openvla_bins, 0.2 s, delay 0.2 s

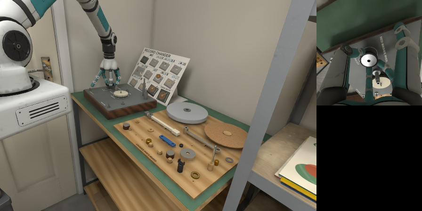R -288 -132 1099, -8 91 41, 82 30 -50, 42, tips 0 -29 146, 90 -29 145, 17 23 146, -18 23 146, -100 -33 140. Base. Camera 436, 8 -91 -41

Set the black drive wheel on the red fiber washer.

127 127 130 128 128 128 44 128 128 128 128 128 128 128 129 128 128 128 128 128 128 128 128 128 128
